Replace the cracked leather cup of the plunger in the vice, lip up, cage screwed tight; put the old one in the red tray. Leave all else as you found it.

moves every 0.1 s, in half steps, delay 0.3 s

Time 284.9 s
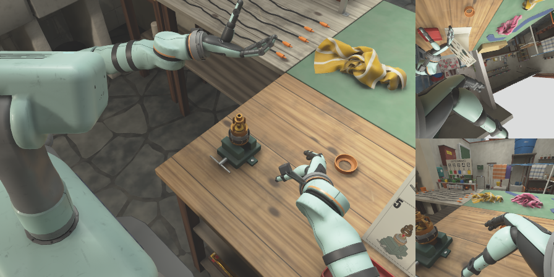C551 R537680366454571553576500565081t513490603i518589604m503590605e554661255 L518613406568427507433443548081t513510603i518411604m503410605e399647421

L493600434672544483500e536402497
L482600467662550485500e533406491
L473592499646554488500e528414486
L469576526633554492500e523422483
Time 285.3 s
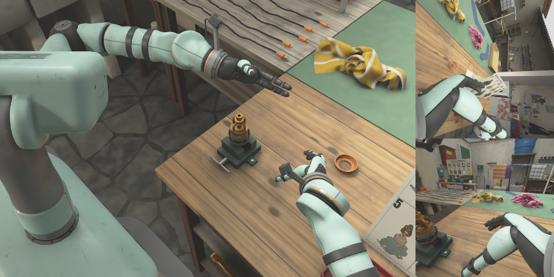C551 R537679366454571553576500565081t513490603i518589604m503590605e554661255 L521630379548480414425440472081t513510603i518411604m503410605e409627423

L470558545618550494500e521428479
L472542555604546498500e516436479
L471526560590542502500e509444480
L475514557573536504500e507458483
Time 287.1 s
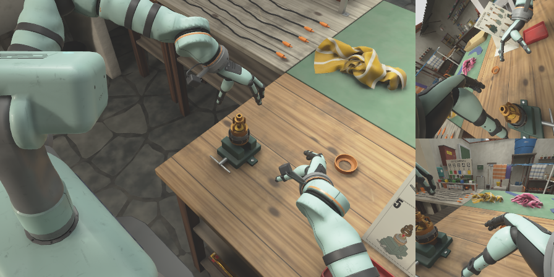C551 R537679366454571553576500565081t513490603i518589604m503590605e554661255 L507662402500600500400500501080t513507604i518415605m503414605e415593415

L499566497501486498500t500484501i500510501m500505500
L497548496500488500500t500497500i500501500m500501500
L497530498500490500500t500502500
L497514498i500497499
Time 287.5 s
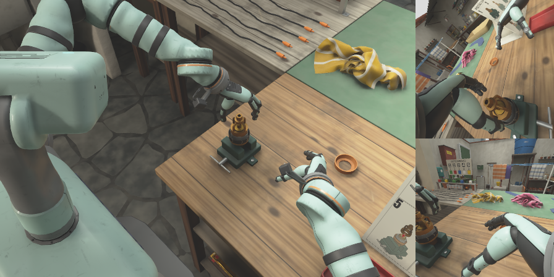C551 R537680366454571553576500565081t513490603i518589604m503590605e554661255 L507677402500600500401500489063t513499604i518423606m504423605e420599416

hold
hold
hold
hold
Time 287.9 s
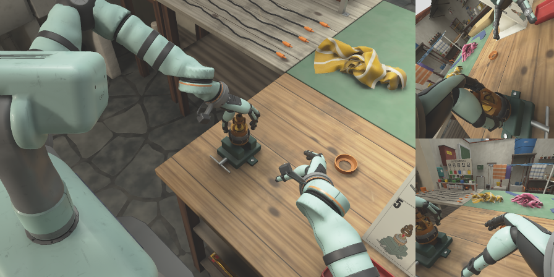C551 R537679366454571553576500565081t513490603i518589604m503590605e554661255 L507685402500600500402500483059t513496605i518425605m504424605e423604417

L498496499
L497494498
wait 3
Lt500496500i500506500m500506500
L498498499500498500500t500491500i500512500m500511500
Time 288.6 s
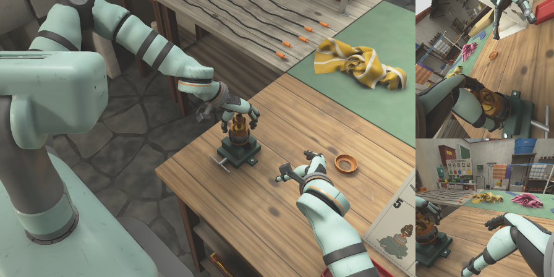C551 R537679366454571553576500565081t513490603i518589604m503590605e554661255 L507685402500600500401500483060t513497605i518425605m504424605e423604417

L498498499500496500500t500490500i500513500m500512500
Lt500491500i500505500m500507500
Lt500492500i500499500m500505500
Lt501488498i500509499m500504499
L497496498500496500500t502474493i499520496m500509497
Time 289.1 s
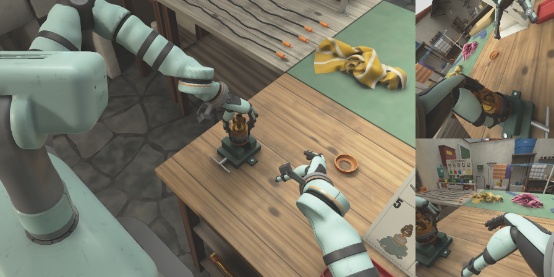C551 R537680366454571553576500565081t513490603i518589604m503590605e554661255 L507685402500600500402500481042t513489605i518434605m504435605e423604417

L497498498500488500500t504463486i499528492m500514495
L497498498500464500500t503471491i499523494m500512496
L497496498500436500500t503476493i499519495m501509497
L498496499502414501500t503473492i499522494m501511497
L498496499502400501500t503471491i499523494
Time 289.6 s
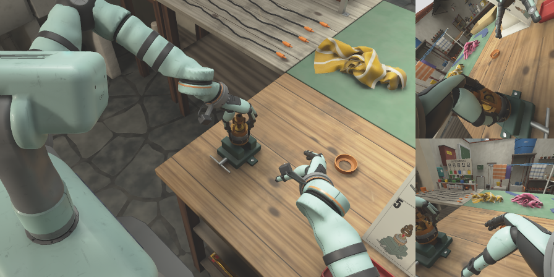C551 R537680366454571553576500565081t513490603i518589604m503590605e554661255 L507685402500600500403500477038t512486604i518435605m503436605e423604417

L498496499500394500500t503468490i499523494m500511497
L498496499502392501500t503469490
L498496499502392501500t503470491i499521494m500510497
L498496499502394501500t503471492i499520495m501509498
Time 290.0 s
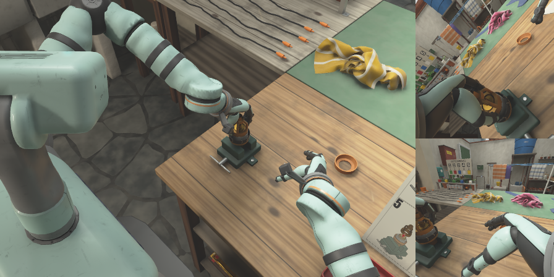C551 R537680366454571553576500565081t513490603i518589604m503590605e554661255 L507685402500600499433499425038t513487604i518435605m503436605e432604414

L498496499502394501500t503472492i499519495
L497496501502392501500t503473493i499518496m501508498
L497496501500392500500t504474494i499517496
L497496501500394500500t504474494
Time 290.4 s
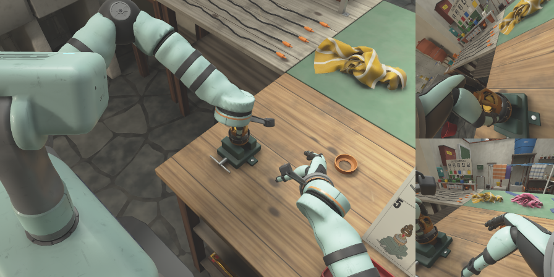C551 R537680366454571553576500565081t513490603i518589604m503590605e554661255 L507685402500600500509500400038t512487604i518436605m503437605e449605405

L497496501500394500500t504475494i499516496m500507498
L497496501501394498500
L497496501501394498500
L497496501500394500500t505473493i498518496m500508498
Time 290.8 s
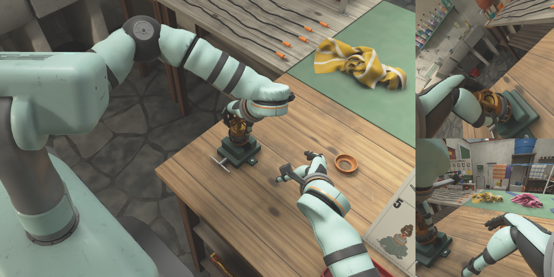C551 R537680366454571553576500565081t513490603i518589604m503590605e554661255 L507685402500600500579500438038t512487604i518436605m504437605e459611397

L497498501500394500500t506472492i498519495m500509497
L496498500500392500500t506471492
L495498502500392500500t504470492i500521495m501510497e460546544
L495498502501394498500t503469491
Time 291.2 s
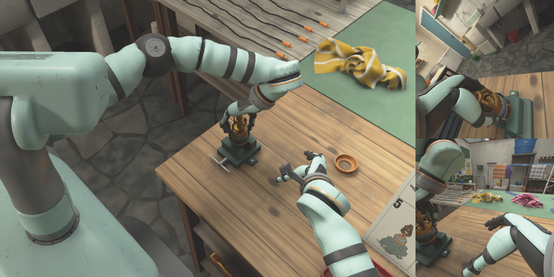C551 R537679366454571553576500565081t513490603i518589604m503590605e554661255 L507685402500600500599500514038t512487604i518436605m503436605e462620395

L494498503499394497500
L494498503498392499500
L495498502498392499500t504471492m500509498
L495498502499392497500
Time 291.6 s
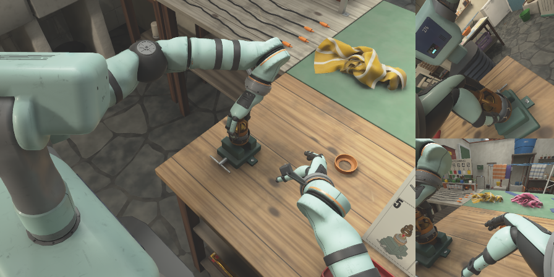C551 R538680366454571553576500565081t513490603i518589604m503590605e554661255 L508685401499600501558499582038t513487604i518436605m503437605e454629404

L495498502499392497500t505472492i498519495e405566527
L495498502499394497500
L495496502499404497500t506473493i499518496m501509498
L496496500499422497500
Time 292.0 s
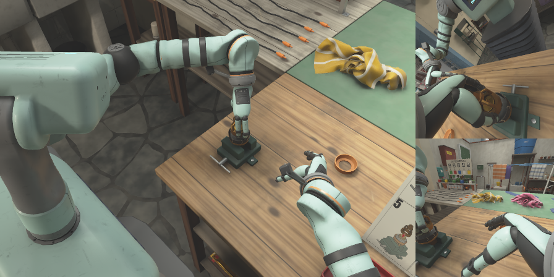C551 R537680366454571553576500565081t513490603i518589604m503590605e554661255 L507685402499600501480499598038t512487604i519436605m503436605e434640415

L496496500498456499500
L494496499498486499500
hold
hold
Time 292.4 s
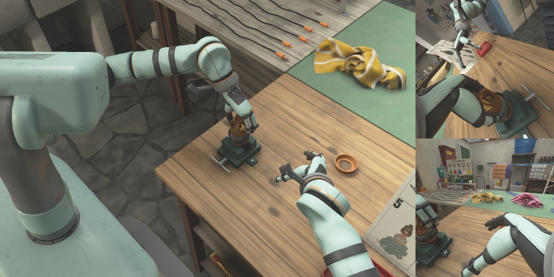C551 R537680366454571553576500565081t513490603i518589604m503590605e554661255 L507685402499600501421499561038t513487604i518435605m503436605e419650418

Lt503481496i499515497m500507498
L495498497500502500500t501493499i500505499m500502499
L497498498500506500500t500501500i500499500m500499500
L497496498500512500500t500501500i500499500
L497496498500534500500t500502500i500499500m501498500
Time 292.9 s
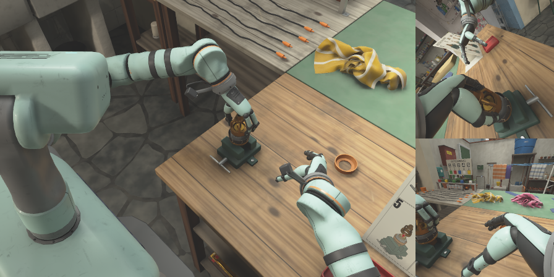C551 R537680366454571553576500565081t513490603i518589604m503590605e554661255 L507685402500600500417500556038t513486604i518435605m503436605e417651418

L497498498500562500500t500502500i500498500
L498498499500584500500t500506500i500495500m500495500
L500498500500596500500i500494500m500495500
L500496500500602500500t500503500i500497500m500496500
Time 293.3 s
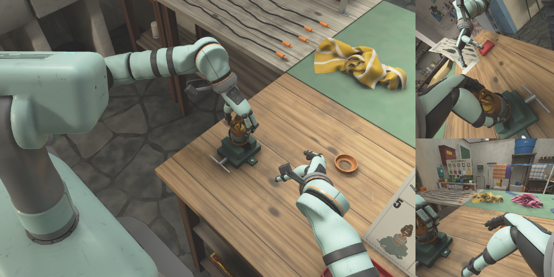C551 R537679366454571553576500565081t513490603i518589604m503590605e554661255 L507685402500600500426500567043t513488604i518432605m503433606e419650418

L498494499503602499500i500501500m500499500
L497494496503602499500m500501500
L497496496502602501500t500499500
L498496499502602501500
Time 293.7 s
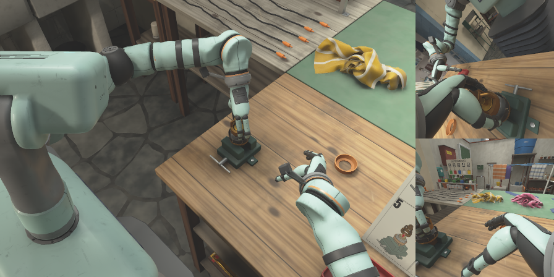C551 R537680366454571553576500565081t513490603i518589604m503590605e554661255 L507685402500600499487501599053t513493604i518427605m504428605e435640415

L498494499503604499500
L498494499503604499500
L496496500503602502500
L494498499503602502500
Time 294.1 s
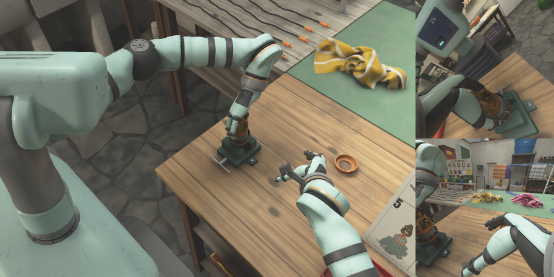C551 R537680366454571553576500565081t513490603i518589604m503590605e554661255 L507685402500600499561501579052t513493604i518429605m503429605e454628404

L496498500503604499500
L496498500503604499500e493464501
L496498500502602501500
L497496501500602500500
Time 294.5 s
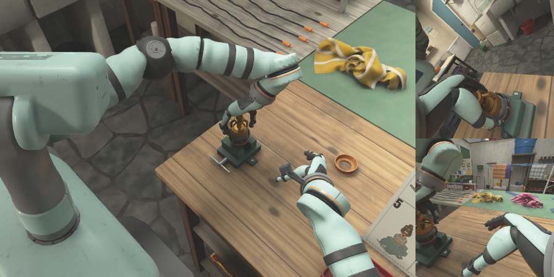C551 R537680366454571553576500565081t513490603i518589604m503590605e554661255 L507685402500600499599500513051t513493604i518429605m503429605e462620395

L497496498500602500500
L497496498500600500500e464474528
L497496501500600500500
L497498501500600500500
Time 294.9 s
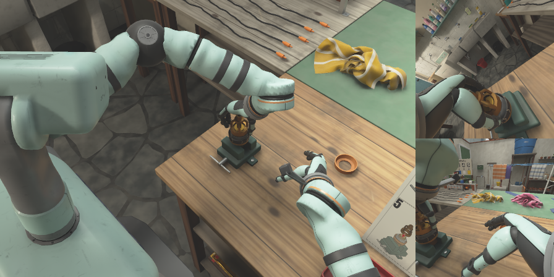C551 R537680366454571553576500565081t513490603i518589604m503590605e554661255 L507685402500600500578500438051t513493604i518429605m503429605e459611397

L496498500498600499500
L496496500498600499500
L497496501498600499500
L497498501498600499500
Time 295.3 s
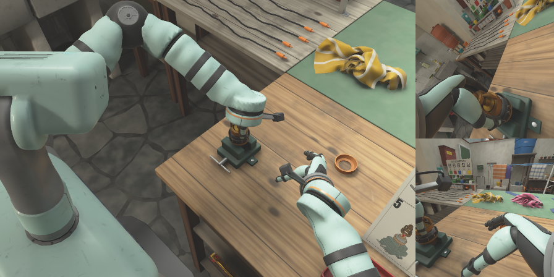C551 R537680366454571553576500565081t513490603i518589604m503590605e554661255 L507685402499600500511500401051t513493604i518429605m503429605e450604403

L497498501498598499500
L497498501499588497500
L498496503499572497500
L498496503498540499500
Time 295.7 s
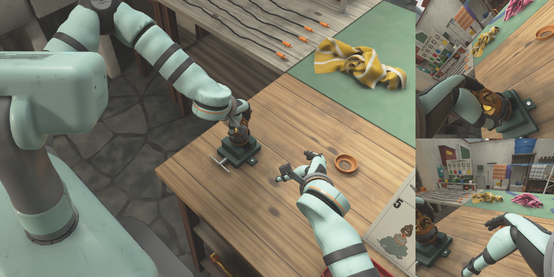C551 R537679366454571553576500565081t513490603i518589604m503590605e554661255 L507685402499600500437500422051t513493604i518429605m503429605e435602412

hold
hold
hold
Lt500497500i500503500m500503500
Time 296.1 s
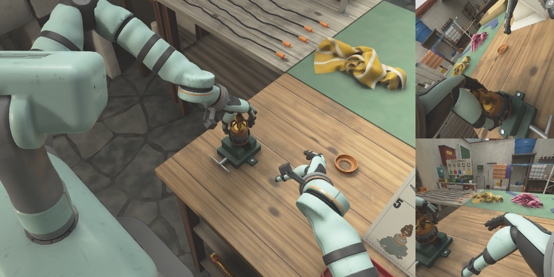C551 R537679366454571553576500565081t513490603i518589604m503590605e554661255 L507685402500600501407500464051t513493604i518429605m503429605e424604417

L498498499500498500500t500495500i500505500m500505500
L498498499500496500500t500495500i500505500m500505500
L498498499500496500500t500495500i500505500m500505500
L498498499500496500500t500496500i500499500m500504500
